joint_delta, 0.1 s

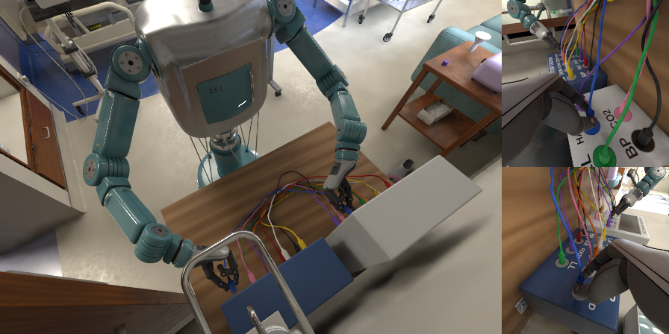R joints 46 44 -32 82 88 -43 -107, 654 -280 916, 82 0 -57, 0 100 0, 3, tips 16 35 124, 16 60 125, 6 45 63. L joints 49 28 -42 89 54 -42 -75, 651 113 918, 82 0 -57, 0 100 -1, 3, tips 15 -35 124, 15 -60 125, 7 -45 62. Torso joints 286. Base. Camera 728 -239 1582, -45 24 -86, 51 86 -3

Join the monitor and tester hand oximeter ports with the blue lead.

R509494499487501496494497t501507498i501493498m500500501 L506497498488507503491497t501492498i501507498m500500500
